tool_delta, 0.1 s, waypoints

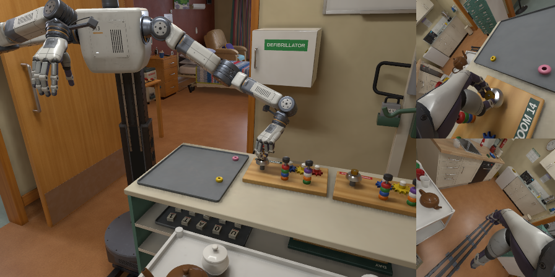R -429 192 868, 0 100 0, -4 0 -100, 96, tips 15 -12 123, 21 106 124, 4 106 125, -13 107 122, -28 104 102. L 222 553 1122, 0 100 -1, 80 1 59, 14, tips 21 -32 124, 24 -65 126, 6 -57 124, -10 -43 56, -22 -41 51. Base. Camera 640, -1 39 92, 100 2 0

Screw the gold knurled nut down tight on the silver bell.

R500500500 L502501501499500500487t497479492i498515495m500505497r500500500l500500500 B500500500
